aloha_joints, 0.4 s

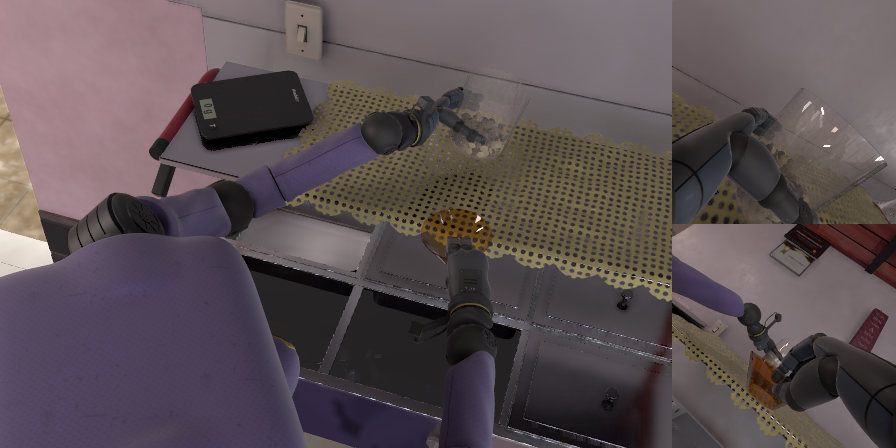R joints 71 -5 -87 58 -159 -5 -130, 529 234 1287, 29 71 -64, 25 59 77, 0, tips 17 36 105, 26 49 106, 7 49 106. L joints 39 38 -11 73 16 -37 107, 680 503 1323, 89 -37 -26, -35 -93 9, 83, tips 17 16 101, 26 -98 102, 7 -98 102. Torso joints 615. Camera 44 -616 2379, 22 65 -73, 95 -30 2
[0.689, 0.670, -0.194, 1.270, 0.284, -0.639, 1.869, 1.00, 0.017, 0.016, 0.101, 0.026, -0.098, 0.102, 0.007, -0.098, 0.102, 1.239, -0.081, -1.519, 1.020, -2.772, -0.090, -2.276, 0.00, 0.017, 0.036, 0.105, 0.026, 0.049, 0.106, 0.007, 0.049, 0.106, 0.615]

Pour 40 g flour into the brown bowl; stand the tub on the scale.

[0.718, 0.880, -0.378, 1.310, 0.812, -0.561, 1.551, 1.00, 0.019, 0.004, 0.105, 0.026, -0.087, 0.105, 0.007, -0.093, 0.104, 1.238, -0.079, -1.516, 1.024, -2.773, -0.090, -2.278, 0.01, 0.020, 0.055, 0.096, 0.026, 0.036, 0.101, 0.007, 0.034, 0.097, 0.614]
